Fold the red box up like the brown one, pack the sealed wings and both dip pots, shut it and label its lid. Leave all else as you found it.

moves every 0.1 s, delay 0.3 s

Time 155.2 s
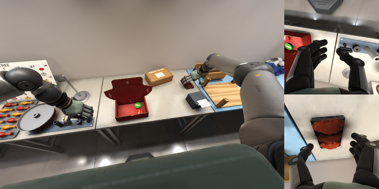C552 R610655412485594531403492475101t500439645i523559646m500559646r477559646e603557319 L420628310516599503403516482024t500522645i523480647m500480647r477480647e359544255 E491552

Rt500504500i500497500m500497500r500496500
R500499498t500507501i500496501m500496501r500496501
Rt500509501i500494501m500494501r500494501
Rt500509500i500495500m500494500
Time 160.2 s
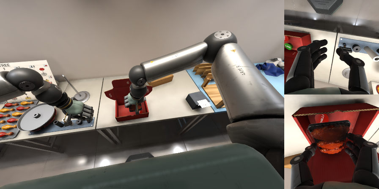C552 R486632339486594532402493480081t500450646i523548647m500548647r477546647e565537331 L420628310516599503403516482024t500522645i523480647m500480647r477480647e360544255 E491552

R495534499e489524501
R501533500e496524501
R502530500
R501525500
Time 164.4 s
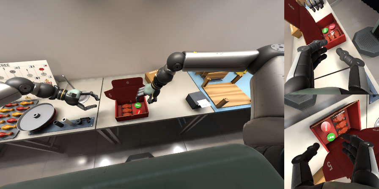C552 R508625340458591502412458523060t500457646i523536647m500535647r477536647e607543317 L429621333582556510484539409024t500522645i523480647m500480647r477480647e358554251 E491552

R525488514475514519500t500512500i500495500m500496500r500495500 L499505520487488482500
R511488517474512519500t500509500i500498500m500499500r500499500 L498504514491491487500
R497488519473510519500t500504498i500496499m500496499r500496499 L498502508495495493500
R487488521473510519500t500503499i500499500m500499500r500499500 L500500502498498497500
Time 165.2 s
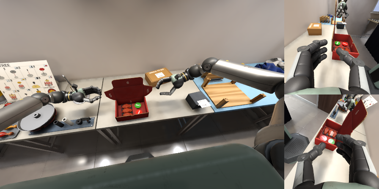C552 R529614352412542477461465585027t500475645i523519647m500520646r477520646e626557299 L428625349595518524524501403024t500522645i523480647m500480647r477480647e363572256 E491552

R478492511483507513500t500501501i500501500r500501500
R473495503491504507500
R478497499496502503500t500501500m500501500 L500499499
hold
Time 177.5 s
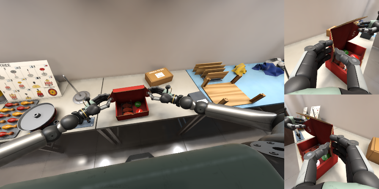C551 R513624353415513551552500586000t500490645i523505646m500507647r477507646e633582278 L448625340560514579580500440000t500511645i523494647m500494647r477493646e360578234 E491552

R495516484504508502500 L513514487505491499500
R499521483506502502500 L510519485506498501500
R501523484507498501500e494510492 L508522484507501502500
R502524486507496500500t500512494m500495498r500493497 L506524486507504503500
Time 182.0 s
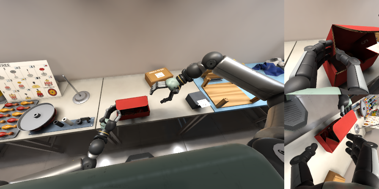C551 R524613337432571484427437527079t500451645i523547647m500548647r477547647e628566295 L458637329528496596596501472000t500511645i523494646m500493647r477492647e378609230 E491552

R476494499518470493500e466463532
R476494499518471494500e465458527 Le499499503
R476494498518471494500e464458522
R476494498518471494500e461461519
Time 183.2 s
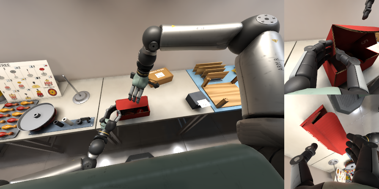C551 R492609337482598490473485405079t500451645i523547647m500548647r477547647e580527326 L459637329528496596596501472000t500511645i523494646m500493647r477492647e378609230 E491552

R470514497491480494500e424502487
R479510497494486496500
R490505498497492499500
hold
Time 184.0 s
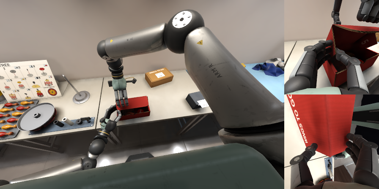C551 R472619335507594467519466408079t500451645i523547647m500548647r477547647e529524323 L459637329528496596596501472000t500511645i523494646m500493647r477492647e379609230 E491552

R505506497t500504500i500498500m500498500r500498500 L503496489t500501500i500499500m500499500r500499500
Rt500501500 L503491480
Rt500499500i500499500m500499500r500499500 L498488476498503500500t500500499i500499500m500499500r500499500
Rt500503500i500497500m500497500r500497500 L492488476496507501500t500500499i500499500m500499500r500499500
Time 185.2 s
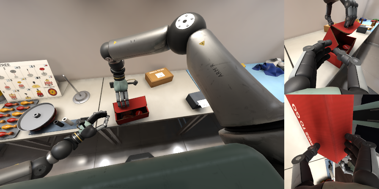C551 R473621335506594466517466407066t500459645i523542647m500543647r477543646e532525324 L445631313564516576575508435005t500513645i523491646m500490647r477490647e358570222 E491552

L502503514517522520500
L502502513517522520500
L503502513517522521500
Rr500498500 L503502514517522521500
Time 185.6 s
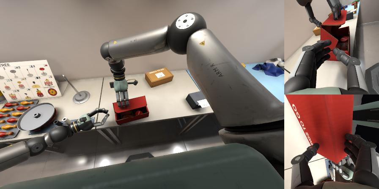C551 R473621335506594466517466407070t500456645i523543646m500543647r477544646e532525324 L446633318580522555542544421004t500512645i523490646m500490647r477490647e357567225 E491552

L504502513517522521500
L504502513517522521500e504502532
L504502512517522521500
L504502513517522521500
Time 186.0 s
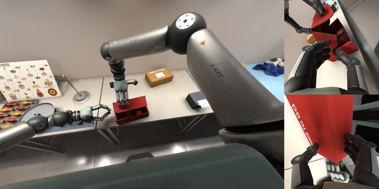C551 R473621335506594466517466407070t500456645i523543646m500543647r477544646e532525324 L447634324586536535498571430004t500512645i523490646m500490647r477490647e358569233 E491552

L505502512516521520500
L505502511516521520500
L506503510514518517500
L509505508511514513500
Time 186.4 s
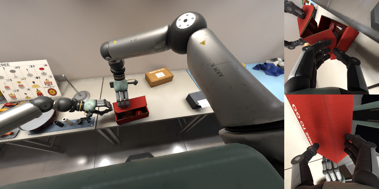C552 R473621335506594466517466407070t500456645i523543646m500543647r477543646e532525324 L448636329581555519456579457004t500512645i523490646m500490647r477490647e360570246 E491552

Rr500497501 L515510506506508508500
L520514504503503504500
L516511502m500499500
hold
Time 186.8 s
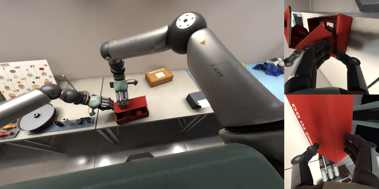C552 R473621334506594466516466407070t500456645i523543646m500543647r477543646e532525324 L450638334571570512432572486003t500512645i523490646m500490647r477490647e364569259 E491552

Rr500499500
L502500498
hold
L504500493500499500500
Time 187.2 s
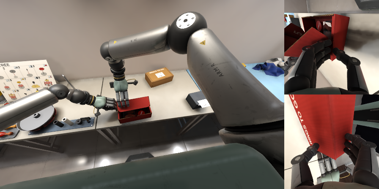C552 R473621334506594466517466407069t500456645i523543646m500543647r477542647e532525324 L455642335570571512430571488003t500512645i523490646m500490646r477490646e366571263 E491552

Rt500501500i500498500m500499500r500500499 L507501488500497500500i500499501
R504499493502497500500t500502500i500499500r500499499 L508502485500496500500
R506498488504495500500t500505500i500497500m500497500r500497500 L508503484500496501500m500499501
R506500489508496502500t500506499 L505507489r500499500
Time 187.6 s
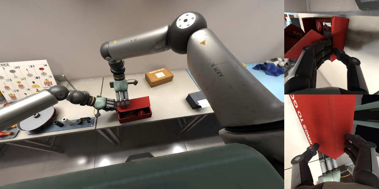C552 R473621334506594466517466407069t500456645i523543646m500543647r477543647e532525324 L455642333569571513431571487003t500512645i523491646m500490646r477491646e366571262 E491552

R504504494513498503500t500506499i500496500m500496500r500497500 L503511495
R503506497516500504500t500505500i500496500m500496500r500496500 L502509500
R502506498516500504500t500504500i500495500m500495500r500495500 Lm500501499
R501506499516500504500t500504500i500495500m500495500r500495500 Lr500502500
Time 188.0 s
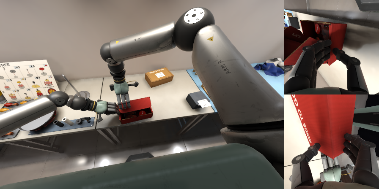C551 R475621331506597475522475406063t500460645i523541646m500541647r477541647e536523325 L458645328569571516431570484005t500512645i523489647m500489647r477490646e365573258 E491552

R501507500517500504500t500504500i500495500m500495500r500496500 Li500503499m500503499
R501506499516500504500t500504500i500496500m500496500r500496500 Lm500504499
R501506499515500504500t500504500 Li500504499r500503500
R501506500515500504500r500497500e495495497 Lm500504499
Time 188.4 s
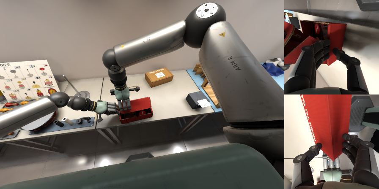C551 R475624332500600499523499403054t500465645i523536646m500536646r477536646e542521326 L457645329569570516431571484006t500512645i523487647m500488647r477488647e365573259 E491552

R501506500515500503500i500498500m500498500r500498500 Li500504499m500505499r500503500
R501506501514501503500 L501506499i500504499r500503500
R501507501514501503500 Li500505499m500505498r500503500
R503510497516500504500
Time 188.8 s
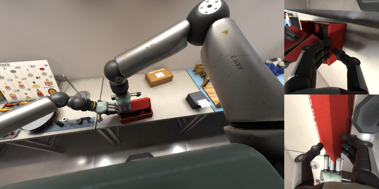C551 R475626332495597522523522405048t500468645i523534646m500534646r477534646e542519325 L457645329569570516432571484006t500512645i523488647m500488647r477489647e364573259 E491552

R504512493516500504500 Lr500504499
R504513491513500503500t500504499i500496500m500495500r500495500 Li500505498m500505498
R503512491509500502500 Li500506498m500505498
R502509493505500501500
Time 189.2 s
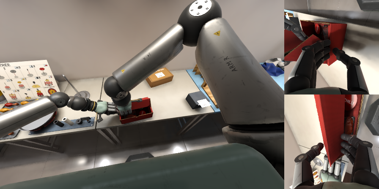C551 R475629331490590542521544412047t500469645i523533646m500533646r477533646e537519324 L457645329569570517432571484005t500512645i523488647m500489647r477489647e364573259 E491552

Rt500506499m500498500r500498500 Lm500506498
Rt500507499r500498500
Rt500508499i500498500
R501502499 Li500506498
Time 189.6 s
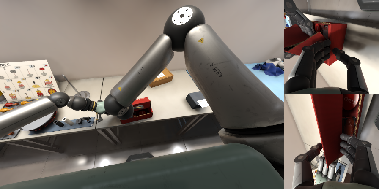C551 R476632328487584553519554418046t500467645i523531646m500531647r477531647e528522322 L458645329569570517432571484005t500512645i523489647m500489647r477490647e365573259 E491552

R505504496500499499500
R509506493501498499500t500506499
R510509491500498499500t500502500i500499500m500499500r500499500 Li500507498r500504500
R508511492498499499500t500499500i500501500m500501500r500501500 Lm500506498
R507508493494500498500
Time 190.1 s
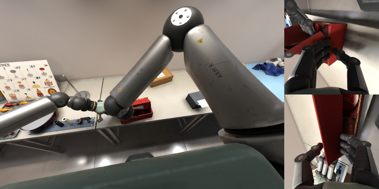C551 R476633327487584553520555419045t500468645i523531647m500531647r477531647e527522322 L458645329569570517432571484004t500512645i523489647m500489647r477490647e364573258 E491552

R505504496489501496500t500501500i500501500m500501500r500502500 Lm500506498r500504499
R504502497485501495500t500502500m500501500e523498508
R504501497483500495500r500501500e525498508 Lm500506498
R504502497482500495500t500503499 L500506499i500507497
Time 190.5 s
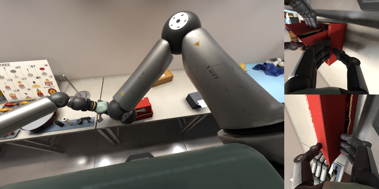C551 R478636324486585550522552418050t500464645i523532647m500532647r477532647e528524323 L458645329569570517432571485004t500512645i523489647m500490647r477490647e365573259 E491552

R503503496482500495500t500504499 L500505499
R502505496483500496500
R502508497485500497500t500505499 Lr500503499
R502510496489500497500t500506499
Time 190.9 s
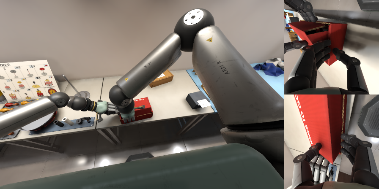C551 R479637323493595530524531408052t500463645i523533647m500533647r477533647e537524326 L458645329569570517432571484004t500512645i523490647m500490647r477490647e365573259 E491552

R502512496492500498500t500506499
R502508497t500506499 L499505499
Lr500502500
R502501499t500505500
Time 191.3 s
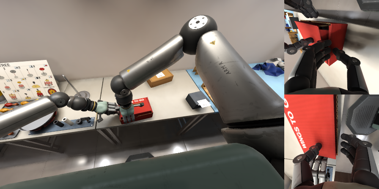C551 R479640321497599511525511404052t500464645i523533647m500533647r477533647e541528328 L458645329569570517432571484003t500512645i523490646m500491646r477491646e364573258 E491552

R502500499t500504500 Li500506498m500504499
R506489500
R511474502499500499500 Lr500501499
R514466504t500498501
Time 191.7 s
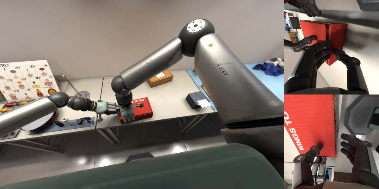C551 R480642320498600508525508404048t500467644i523533647m500533647r477533647e541529328 L458645329569570517432571484003t500512645i523490646m500491646r477491647e364573258 E491552

R514466503t500497501e518474494
R509478502t500496501e510482495
R503492500e504495499 Lr500501500
L500505499m500504499
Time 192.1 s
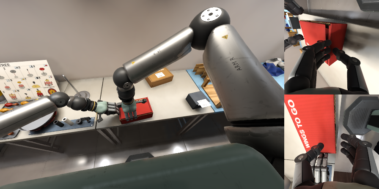C551 R484631321499600507525507403047t500468645i523533647m500533647r477533647e547523327 L458645329569570516432571484004t500512645i523490647m500490646r477490646e364573258 E491552

hold
hold
hold
R501500500
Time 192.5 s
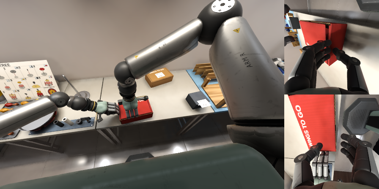C551 R485627322499600507525507403050t500466645i523533647m500533647r477533647e550519326 L458645329569570516432571484003t500512645i523490647m500490646r477491646e364573258 E491552

R502500501 Lm500503499
Lr500500501
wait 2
Rt500498500i500503500m500502500r500503500 Li500506498
Rt500489503i500519502m500510502r500519502
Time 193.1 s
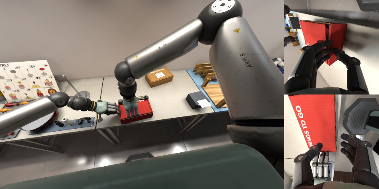C551 R485627322499600507525507403050t500466645i523533647m500533647r477533647e550519326 L458645329569570516432571484003t500512645i523490647m500490646r477490646e364573258 E491552

Rt500475504i500537499m500525503r500544497
Rt500464500i500552491m500533500r500558486 Lr500500499
Rt500469497i500546484m500530497 Li500505498
Ri500530486r500528485
Rt500490497i500514491r500513491
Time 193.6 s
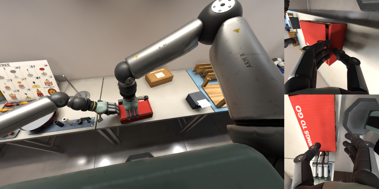C551 R485627322499600507525507403070t500456648i523551649m500544649r477553649e550519326 L458645329569570516432571484004t500512645i523490647m500490646r477490647e364573258 E491552

Ri500509493r500507494
Li500506498
R504499500499502501500t500502499m500497500
R510498503498506504500t500506500m500493500
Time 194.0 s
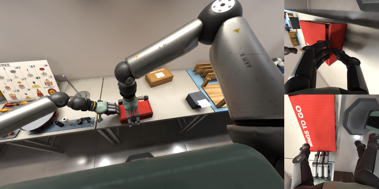C551 R485627322499600507525507403126t500427646i523598633m500573647r477600632e550519326 L458645329569570516432571484004t500512645i523490647m500490646r477490646e364573258 E491552

R519497507496512508500t500509500i500504496m500490500 Lm500503500
R528495510494518512500t500510500m500490500
R535494512492523515500t500510500m500490500
R539494513491526516500t500508500m500489500
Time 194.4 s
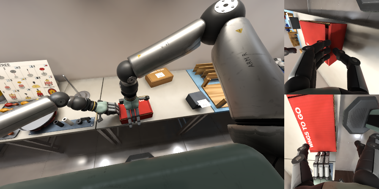C551 R487627323497600505521506402124t500428645i523599633m500570647r477602629e554519327 L458645329569570516432571484004t500512645i523490647m500490646r477490646e365573258 E491552

R541494514491528517500t500506500m500489500e585521476
R543494513491528518500t500506499m500489500e584523465
R547495510491527518500t500507499m500489500e581528454
R553497507490528517500t500507499m500488500e579531442 Lm500504499
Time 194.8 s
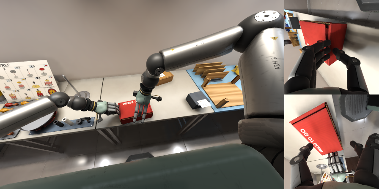C551 R500625327477597499488496401100t500439646i523598633m500557647r477602629e585526325 L457645328569570516431571484004t500512645i523490647m500490647r477490646e364573258 E491552

R557500504490528517500t500508500m500488500e570532431
R560501501491526516500t500509500m500488500e559531423
R562502498492525516500t500509500m500488500
R563503496492525515500t500509500m500488500 Li500506498
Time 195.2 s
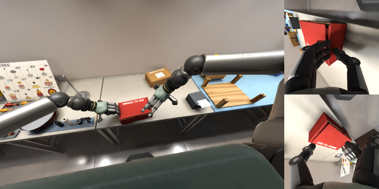C551 R519623332452588501452475416079t500446645i523598633m500543647r477602629e621537305 L457645328569570516431571484004t500512645i523490647m500490647r477490646e364573258 E491552

R564505495492524515500t500509500m500495500 Lm500503499
R564504494492524515500t500509500m500495500
R564505494492524514500t500511500m500496500e503522427
R563504494492524514500t500512500
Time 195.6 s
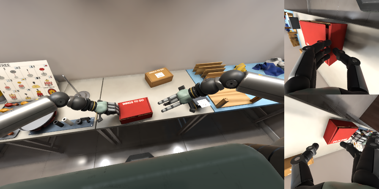C551 R545623332435575513433451443056t500456645i523598633m500529647r477602629e642551269 L457645329569570516431571484004t500512645i523490647m500490647r477490646e364573258 E491552

R562504494492523514500t500512500
R562505493492523514500t500502499i500504496m500495498r500499501
R561504494493524514500t500501500m500500499r500500501e489513459
R561504493493524514500t500503500m500501500e488513464
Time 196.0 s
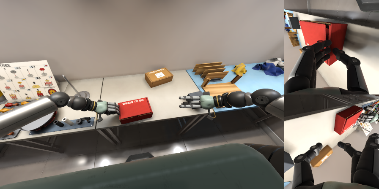C551 R572625330427561530432431475039t500467645i523598633m500524647r477602629e644560237 L457645329569571516431571484004t500512645i523490646m500490646r477490646e364573259 E491552

R561504493492523515500t500504500m500498500e489512473 Lm500502500
R562504494492523515500t500507498i500502498m500491498r500496504e490511479
R559506496493523515500t500501500i500505496m500501501r500500499e490515484
R555512498495522515500t500501500m500504501r500501499e489522489
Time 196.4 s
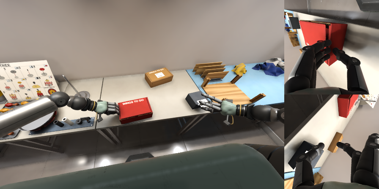C551 R599627328429550549445417506033t500471645i523598633m500522646r477603629e640564219 L457645329569570516431571484004t500512645i523490646m500490646r477490646e364573259 E491552

R542519504499518513500e491524497
R518526511505510508500e494526506
R500524513507504503500
R496512508504501501500
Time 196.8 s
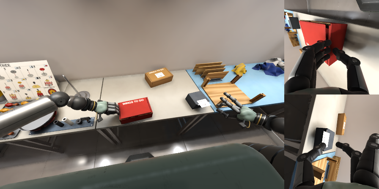C551 R626630327438541567472409530027t500475644i523600632m500520646r477601630e636571213 L457645329569571516431571484004t500512645i523490646m500490646r477490646e364573259 E491552

hold
R498499499 Li500505498
hold
hold
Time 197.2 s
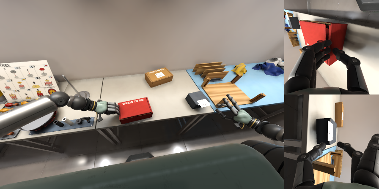C551 R630639331442531575483405526030t500475645i523602630m500523646r477603629e634580215 L457645329569571516431571484004t500512645i523490646m500490646r477490646e364573259 E491552

hold
R499498499
R498498499
hold
Li500505499
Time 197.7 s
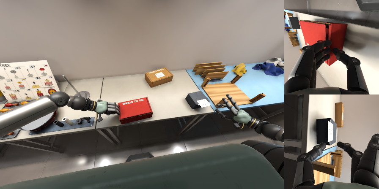C551 R630639331442531575483405526030t500475645i523602630m500523646r477603629e634580215 L457645329569571516431571484004t500512645i523490646m500490646r477490646e364573259 E491552

Lm500501500
R500500500501500500500
R498508504502500500500
R495517510504500501500m500499500
R492518514504500501500t500501500m500498500
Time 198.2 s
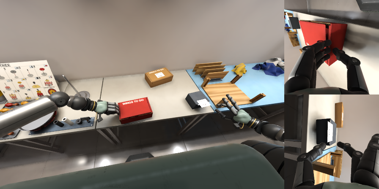C551 R629639331442531575483405526030t500475645i523602630m500523646r477603629e634580215 L457645329569571516431571484004t500512645i523490647m500490647r477490646e364573259 E491552

R491513516503500500500t500506498i500499500m500490497r500497503
R490507515t500502500i500501499m500499500r500499500
R489503514t500504499i500501499m500494498r500499501 Lm500502500
R492500509500501500500t500499501i500504496m500504501r500501499
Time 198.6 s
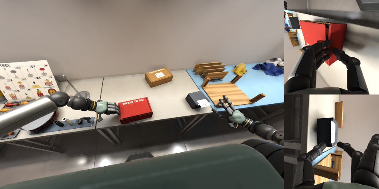C551 R627644335442527577484404522029t500475645i523602630m500522646r477603629e634585219 L457645329569571516431571484004t500512645i523490647m500490647r477490646e364573259 E491552

Rm500503501r500503497 Li500506498
hold
Ri500503497m500501501r500502498
Rt500504500m500496500
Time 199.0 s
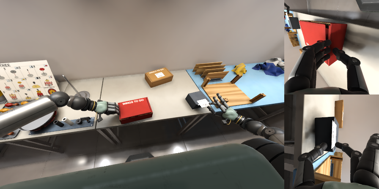C551 R624647341442526577484403520020t500479644i523600632m500517645r477600631e633588223 L457645329569571516431571484004t500512645i523490647m500490647r477490646e364573259 E491552

Ri500503497 Lm500502499
Rt500504500m500495500
Rt500504500m500496500
Rt500504500m500496500
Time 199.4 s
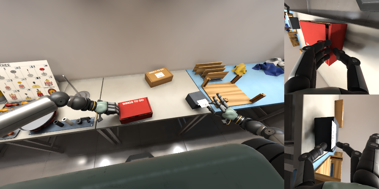C551 R623647341442526577484403521022t500479645i523599632m500519646r477600631e633588223 L457645329569571516431571484004t500512645i523490647m500490647r477490646e364573259 E491552

Rt500504500m500496500
Rt500504500m500496500 Lm500502500
Rt500504500m500496500
Rt500504500m500495500
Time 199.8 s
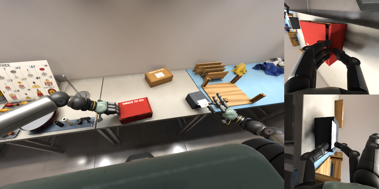C551 R623647341442526577484403521012t500483645i523599632m500514646r477600631e633588223 L457645329569571516431571484004t500512645i523490646m500490646r477490646e364573259 E491552

Rt500504500m500495500 Li500505498
Rt500504500m500495500
Rt500504500m500496500
R499498500t500500501m500499500
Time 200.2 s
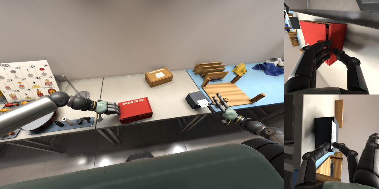C551 R623646341442526577484403521003t500488645i523599632m500509646r477600631e633588223 L457645329569571516431571484004t500512645i523490647m500490647r477490646e364573259 E491552

R499496501t500507497i500503498m500488494r500501499
R499495501t500516492i500499500m500475485r500498501
R499495501t500523486i500496503m500466476r500495504
R499495501i500494505m500468478r500494505
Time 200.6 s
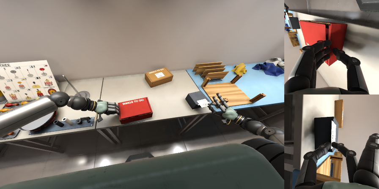C551 R623646341442526577484403521000t500490645i523599632m500506647r477600631e633588223 L457645329569571516431571484004t500512645i523490646m500490647r477490646e364573259 E491552

R499495501t500522487i500494505m500468478r500496503
R499496501i500493505r500497502
R499496501r500497502
R499496501i500495503r500497502
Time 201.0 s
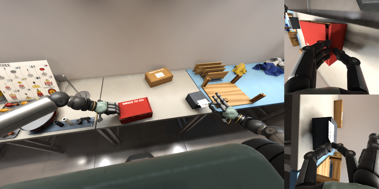C551 R623644342442526577484403521000t500492644i523596635m500504645r477593638e633587223 L457645329569571516431571484004t500512645i523490646m500490647r477490646e364573259 E491552

R499496501i500495503r500497502 Li500505499
R499496501i500495503
R498496502i500495503
R498496502
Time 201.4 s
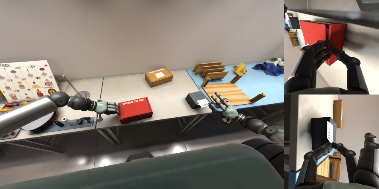C551 R623644342442526577484404521000t500492644i523589640m500504645r477589640e633587222 L457645329569571516431571484004t500512645i523490646m500490647r477490646e364573259 E491552

R498495502 Lm500502500
hold
R498495502
R498495502
